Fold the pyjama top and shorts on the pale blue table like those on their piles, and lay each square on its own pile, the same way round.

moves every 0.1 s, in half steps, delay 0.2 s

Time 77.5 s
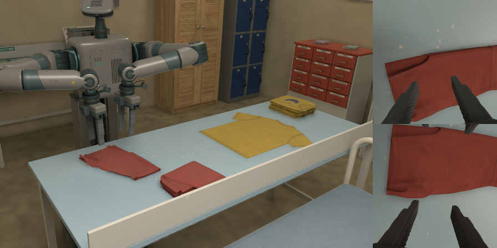C523 R410657582503600504571500430059e325585563 L436658609495600495571500430060e511576656

R502532507 L500532503
R503554508 L499554504499500501500
R506568511 L499568504
R506580514 L500580506497500503500
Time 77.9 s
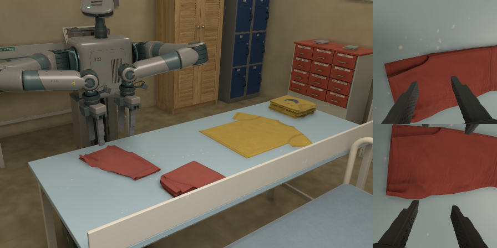C523 R410659582503600504571500430059e325586563 L436659609495600495571500430060e511578655

R508586515 L500584506
R506586514 L500586506497502503500
R506582514499502499500e515542498 L500582506496502502500
R505574512 L499574504
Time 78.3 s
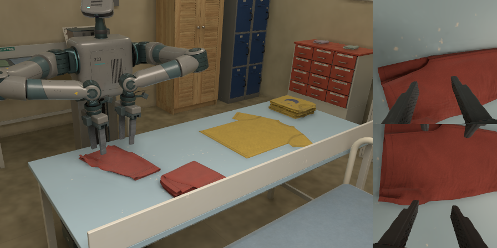C523 R411671584503600504571501430059e327593562 L436671609494600494571500430060e512586655

R503562511 L499562504
R503540508 L499540504499500501500
hold
L500506503
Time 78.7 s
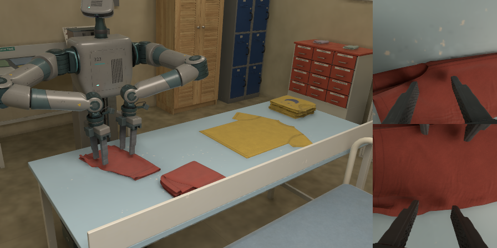C523 R412683585503600504571500429059e329599562 L436683610493600493571500429060e512594654

hold
hold
hold
R500500503 L501500501
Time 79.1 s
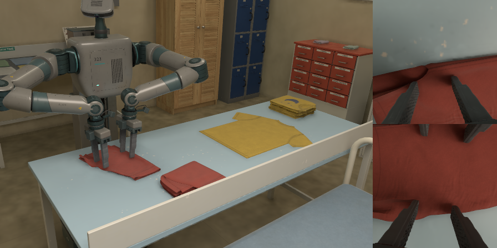C523 R412686586504600503571500429059e330601562 L436686610493599493571500429060e513596654

R500502503 L500502503
R500506503 L500504503
R500506503 L500506503
R500508503 L500506503
R500508503 L500508503
R501508501 L500508503
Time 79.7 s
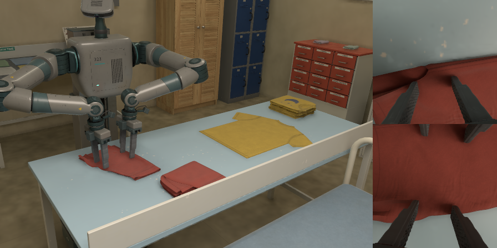C523 R412687586504600503571500429059e330601562 L436687610493599493571500429060e513597654

R501506501 L500508503
R501506501 L500506503
R500506503 L500506503
R500506503 L500506503
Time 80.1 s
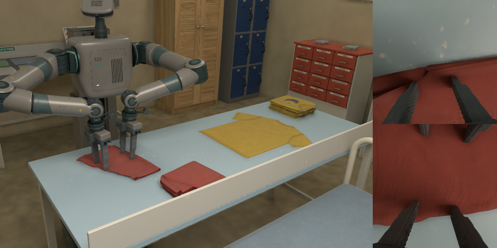C523 R412688586504600503571500429059e330602562 L436688610493599493571500429060e512598654

hold
hold
hold
hold
R500504503
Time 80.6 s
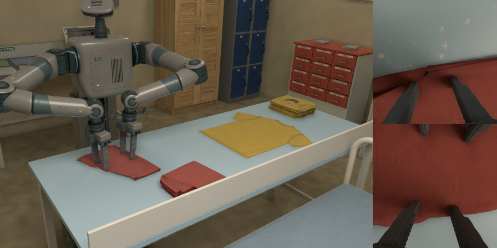C523 R412689586504600504571500429060e330603562 L436688610493599493571500429060e512598654

hold
R500504503500500500492 L500504503500500500492
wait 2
L500506503
hold
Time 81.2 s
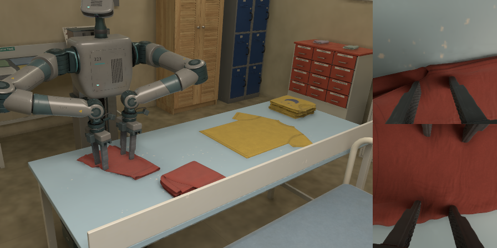C523 R412689586503600504571500429052e330603562 L436688610493599492571500429053e512598654

L500504503
hold
hold
R501506501
hold
R499504501 L500506503
hold
L500504503
hold
hold
L500506503
R501506501
hold
R501504501 L500504503
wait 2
L500506503
hold
R499506501 L500504503
hold
R500504503
L500506503
hold
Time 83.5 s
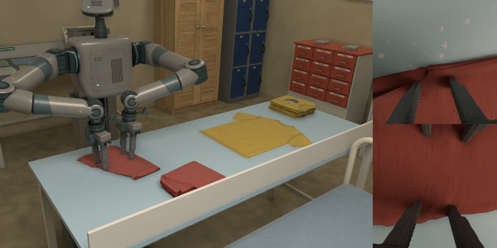C523 R412689586503600504571501429052e330603562 L436688610493599492571499429053e512598654

hold
L500504503
R500506500
hold
L500506503
R500504503
hold
L500504503
R501506501
L500506503
hold
L500504503
R499504501
L500506503
hold
hold
R500506503 L500504503
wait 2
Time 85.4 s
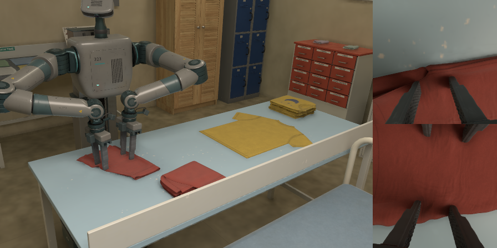C523 R412689586503600504571501429052e330603562 L436688610493599492571499429053e512598654

L500506503
hold
R501504501
R500504500499500499492 L500504503500500503492
hold
L500506503
R500506503 L500506503500500500500
hold
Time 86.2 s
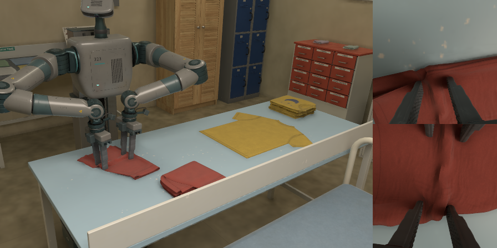C523 R412689586503600504571500429044e330603562 L436688610493599492571500429045e512598654

hold
L500504503
R500504503
hold
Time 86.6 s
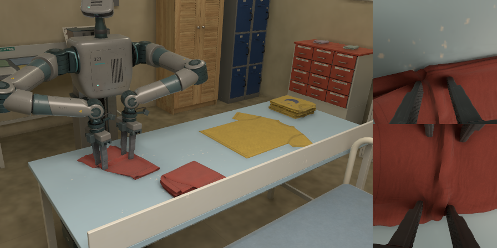C523 R412689586503600504571500429044e330603562 L436688610493599492571499429045e512598654

L500506503
R500506503
L500504503
hold
hold
R499504501 L500506503
hold
hold
R500506503 L500504503
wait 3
L500506503
hold
R500504503
L500504503
hold
R500506503
L500506503
hold
hold
R499504501 L500504503
hold
hold
R500506503 L500506503
hold
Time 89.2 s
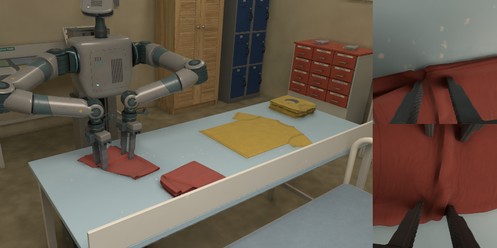C523 R412689586503600504571500429044e330603562 L436688610493599492571500429045e512598654

L500504503
hold
hold
R500504503 L500506503
hold
hold
L500504503
R500506503
hold
hold
L500506503
hold
R499504501
hold
L500504503
R500506503500500500492 L500504503501500501491
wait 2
L500506503
R500504503499500499492 L500506503500500500492
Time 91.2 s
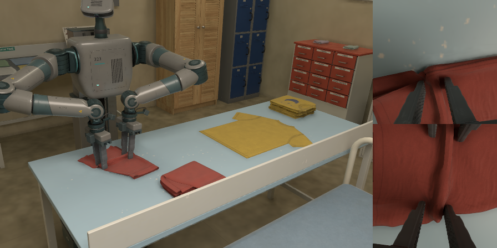C523 R412689586503600504571500429036e330603562 L436688610493599493571500429036e512598654

hold
R499506501499500499492 L500504503500500500492
hold
R501506501500500500491 L502506504500500500492
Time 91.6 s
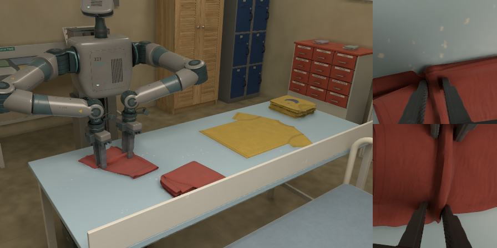C523 R412689586503600504571500429020e330603562 L436688610493599492571500429020e512598654

R501504501
R500504503500500500494 L502506504500500500494
R500506503500500500494 L500504503501500501494
hold
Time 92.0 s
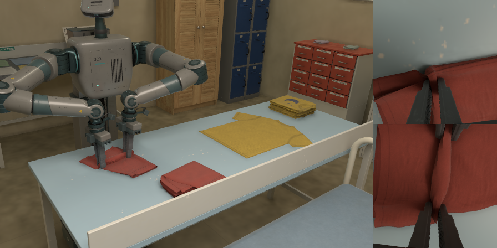C523 R412689586504600504571500429007e330603562 L436688610493599492571499429008e512598654

hold
R499504501 L502506504
hold
hold
R500506503
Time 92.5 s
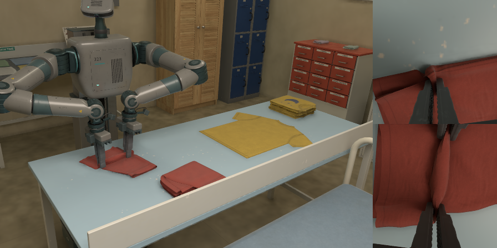C523 R412689586504600504571500429007e330603562 L436688610493599493571500429008e512598654

L500504503
L500504503500500500500
L500506503
hold
hold
R499504501
hold
hold
R500506503
L502504504
hold
hold
L500506503
hold
R499504501
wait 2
R500506503
hold
L502504504
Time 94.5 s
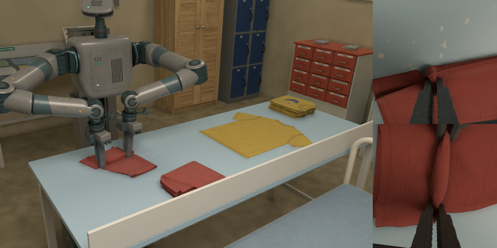C523 R412689586503600504571500429007e330603562 L436688610493599492571500429008e512599654

hold
hold
L500506503
R499504501
hold
hold
hold
R500506503
hold
hold
L502504504
hold
hold
L500506503
R499504501
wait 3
R500506503
hold
hold
L502504504
hold
hold
R497502503 L500502503
R497498503 L500500503
R496494502 L500496503
R497486500 L500490503
R499474501 L499478504
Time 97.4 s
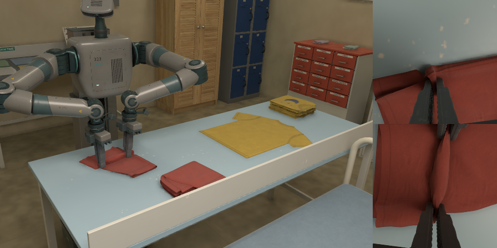C523 R412689586504600504571500429007e330603562 L436688610493599492571500429008e512599654

R500460503 L499464504
R500442503 L500444503
R500428503 L500430503
R500420503 L500420503
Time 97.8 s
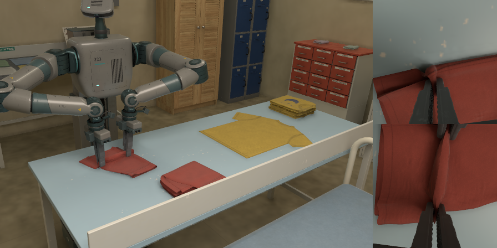C523 R412686586504600504571500429007e329601562 L436686610493599493571500429008e513597655

R500416503 L500414503
R500416503499500499500 L500414503
R499416501497500497500 L501416501499500499500
R500418503497500497500e490452502 L501418501497500497500
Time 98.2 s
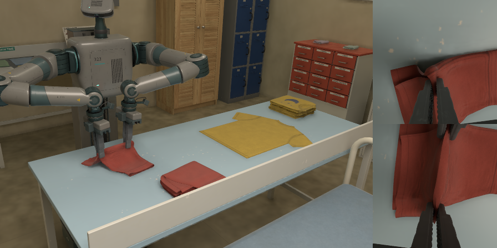C523 R412675586504600504571500429007e328596562 L436675610493599493571500429008e513590655

R501416501497500497500 L501416501496500496500
R501418501497500497500 L501418501e498440509
R503418500497500497500 L503418500497500497500
R503424500497500497500 L503424500497500497500
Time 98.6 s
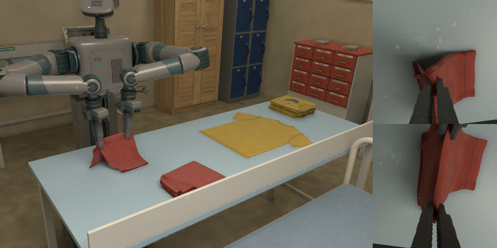C523 R412662586505600502571498429007e327589562 L436662609494599491571498429008e514582656

R506428500496500496500 L504428498496500496500
R514434494494500495500 L514434494494500492500
R526438486491500492500 L528438487491500489500
R547440475488500489500 L548442476489500488500
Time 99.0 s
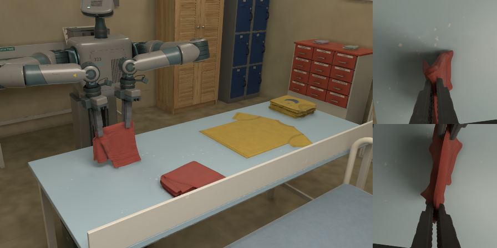C523 R413650585507600500570495429007e326583563 L436650609495599489571496429008e513573658

R568444464487500488500 L568444464488500489500
R587446454487500488500 L588448453487500488500
R601452448488500486500e565476497 L601452448487500488500
R605460446488500486500 L606460445488500486500
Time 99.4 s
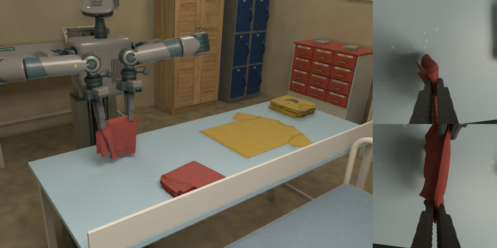C523 R418641582512599495570488430007e329578563 L442641605501599485570488430008e514566661

R608466446486500485500 L609466445488500486500
R606472448487502488500 L606474448488500486500
R605478452487502488500 L606478451487500488500
R608484455488502489500 L610484456488500489500e527504530
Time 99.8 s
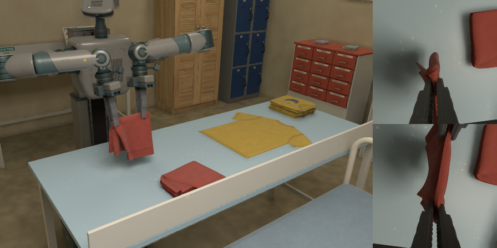C523 R434635573518598489569479431007e339575562 L458634597507597478569480431008e518563666

R611486457488500489500 L614486457490500491500e530508532
R617488460491500489500 L618488461491502489500e529510531
R621490461491500489500 L623488462491502489500e530512532
R627490464491500489500 L627490464490502491500e530514532
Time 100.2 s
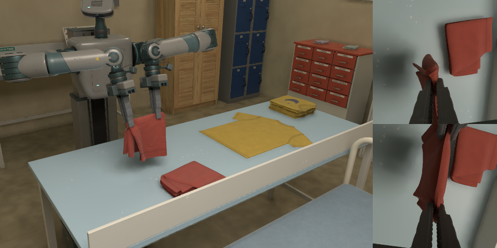C523 R450632565523596483567472432007e351574562 L474632588512595473568472432008e523564671

R631492465488502489500 L631490462488500489500
R634492465488502489500 L637492465488500489500
R631494468488502489500e611504530 L633494466490500491500
R598494475 L599496476493500493500
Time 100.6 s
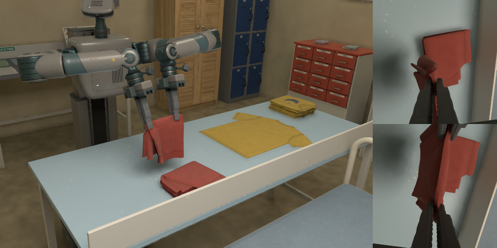C523 R469631558528594479566466433007e366574564 L494630582516593468566466433008e527565676

R557496487494500495500 L557498487
hold
hold
hold
